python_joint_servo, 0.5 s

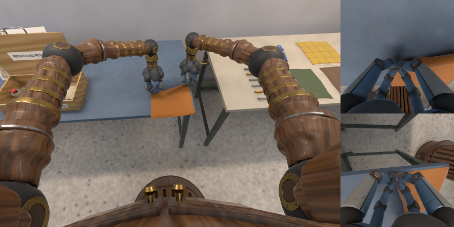R joints 22 78 -104 55 95 -82 -101, 792 -177 31, -21 1 -98, -68 72 15, 5, tips 0 -14 176, 11 2 176, 1 11 176, -11 -3 176. L joints 14 83 -113 63 -77 75 1, 746 53 31, -21 1 -98, 68 -72 -15, 5, tips 0 11 177, 10 2 176, -1 -13 177, -12 2 176. Torso joints 364. Base. Camera 108 -5 793, 51 -3 -86, -7 -100 0
right.servo_j([0.388, 1.364, -1.807, 0.966, 1.652, -1.427, -1.761])
right.gripper.move(0.005)
right.move_thumb(0.000, -0.014, 0.176)
right.move_index(0.011, 0.002, 0.176)
right.move_middle(0.001, 0.011, 0.176)
right.move_ring(-0.011, -0.003, 0.176)
left.servo_j([0.248, 1.454, -1.970, 1.100, -1.339, 1.304, 0.009])
left.gripper.move(0.005)
left.move_thumb(0.000, 0.011, 0.177)
left.move_index(0.010, 0.002, 0.176)
left.move_middle(-0.001, -0.013, 0.177)
left.move_ring(-0.012, 0.002, 0.176)
torso.move(0.364)
base.move(0.000, 0.000, 0.000)

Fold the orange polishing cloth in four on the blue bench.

right.gripper.move(0.019)
right.move_thumb(0.000, -0.020, 0.179)
right.move_index(0.020, 0.000, 0.179)
right.move_middle(0.000, 0.020, 0.179)
right.move_ring(-0.020, 0.001, 0.179)
left.servo_j([0.244, 1.453, -1.970, 1.093, -1.338, 1.306, 0.004])
left.gripper.move(0.019)
left.move_thumb(0.000, 0.019, 0.179)
left.move_index(0.020, 0.000, 0.179)
left.move_middle(0.000, -0.020, 0.180)
left.move_ring(-0.020, -0.001, 0.179)
